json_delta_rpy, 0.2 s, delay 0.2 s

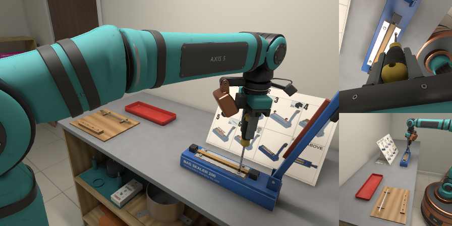R 530 -308 221, 1 -1 -100, -92 -39 -1, 31. Base. Camera -42 -281 518, 85 32 -42, 36 -93 2

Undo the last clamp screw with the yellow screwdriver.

{"arm": {"position": {"x": 0.2, "y": 0.0, "z": 2.7}, "rotation": {"roll": 0.0, "pitch": 0.0, "yaw": -14.1}, "grip": 0.00}}
